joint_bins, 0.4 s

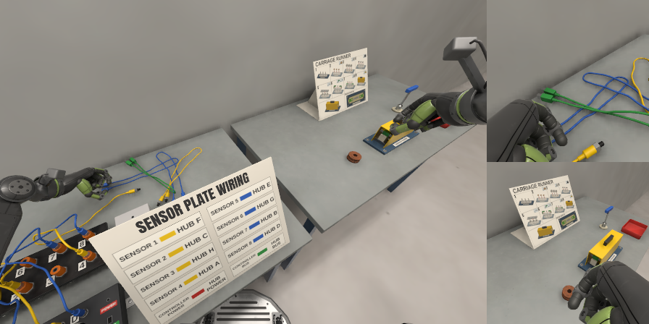R joints 54 80 -30 121 67 -81 84, 468 -361 340, 29 37 -88, 77 -63 -1, 11, tips 17 29 106, 17 65 108, 6 44 74, -10 40 66, -22 39 60. L joints -1 52 15 87 77 -61 4, 459 460 81, 8 -46 -88, -98 -18 1, 13, tips 17 -27 107, 17 -67 108, 7 -43 74, -10 -40 66, -22 -39 59. Torso joints 453. Base. Head 0 48. Camera 100 0 620, 67 0 -74, 0 -100 0

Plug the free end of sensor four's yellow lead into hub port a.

128 128 128 128 128 128 128 28 128 128 128 128 128 128 128 128 128 128 128 128 128 128 128 134 114 115 128 83 150 174 35 128 128 128 128 128 128 128 128 128 128 128 128 128 128 128 128 128 128 128 128 128
